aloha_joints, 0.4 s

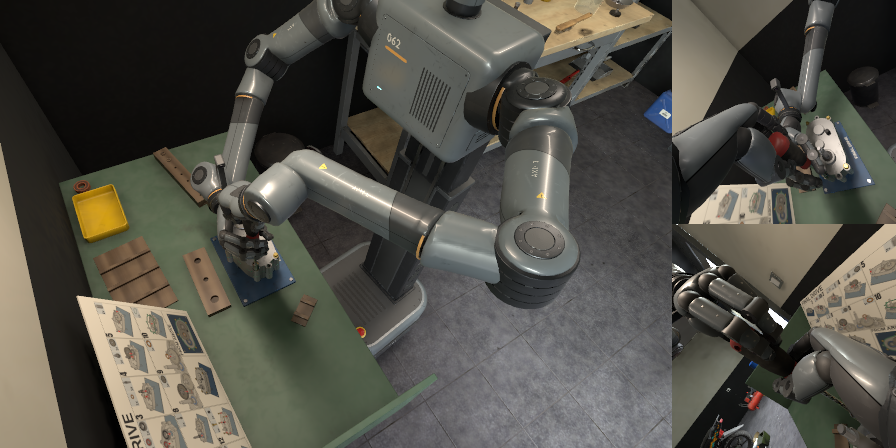R joints 24 44 -60 81 -13 48 143, 475 -7 1083, -49 87 1, 87 49 -1, 5, tips 17 35 123, 24 57 125, 6 57 125, -14 57 121. L joints 79 55 -81 116 93 -42 -10, 490 -32 1137, 0 0 -100, -11 99 0, 20, tips 16 -29 122, 25 -67 124, 6 -63 123, -13 -41 58. Torso joints 843. Base. Camera 698 392 1807, -42 -39 -82, -77 63 10
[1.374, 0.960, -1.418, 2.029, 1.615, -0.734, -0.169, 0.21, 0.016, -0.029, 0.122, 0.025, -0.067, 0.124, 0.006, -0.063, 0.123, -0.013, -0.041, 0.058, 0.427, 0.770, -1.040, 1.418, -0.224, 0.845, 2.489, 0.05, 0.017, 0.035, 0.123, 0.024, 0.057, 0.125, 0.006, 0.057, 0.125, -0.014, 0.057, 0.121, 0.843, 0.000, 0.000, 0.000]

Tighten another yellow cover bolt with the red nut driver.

[1.373, 0.960, -1.417, 2.028, 1.620, -0.737, -0.178, 0.08, 0.016, -0.032, 0.122, 0.025, -0.065, 0.124, 0.006, -0.062, 0.122, -0.013, -0.042, 0.057, 0.428, 0.770, -1.040, 1.417, -0.225, 0.845, 2.489, 0.03, 0.016, 0.037, 0.124, 0.024, 0.056, 0.125, 0.006, 0.057, 0.125, -0.014, 0.058, 0.121, 0.843, 0.000, 0.000, 0.000]
